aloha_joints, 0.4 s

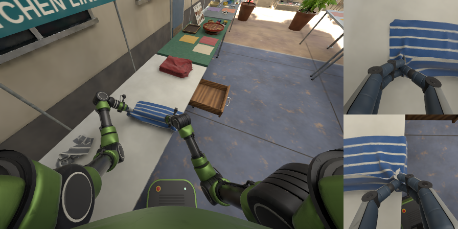R joints -27 2 113 13 -71 126, 534 -15 906, 41 -14 -90, -31 -95 0, 0, tips 0 -8 144, 12 0 146, -12 1 145. L joints 23 26 81 49 -111 56, 647 330 906, 41 -13 -90, -31 -95 0, 0, tips 0 7 142, 12 0 145, -12 -2 145. Torso joints 625. Base. Head 0 55. Camera 106 1 1620, 57 0 -82, 0 -100 0
[0.395, 0.448, 1.417, 0.854, -1.936, 0.985, 0.00, 0.000, 0.007, 0.142, 0.012, 0.000, 0.145, -0.012, -0.002, 0.145, -0.464, 0.038, 1.980, 0.234, -1.240, 2.203, 0.00, 0.000, -0.008, 0.144, 0.012, 0.000, 0.146, -0.012, 0.001, 0.145, 0.625, 0.000, 0.000, 0.000, 0.000, 0.960]

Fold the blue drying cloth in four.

[0.394, 0.450, 1.415, 0.855, -1.935, 0.985, 0.00, 0.000, -0.017, 0.127, 0.012, 0.020, 0.132, -0.012, 0.021, 0.131, -0.463, 0.043, 1.978, 0.234, -1.245, 2.203, 0.00, 0.000, 0.023, 0.125, 0.012, -0.024, 0.131, -0.012, -0.021, 0.132, 0.625, 0.000, 0.000, 0.000, -0.001, 0.957]
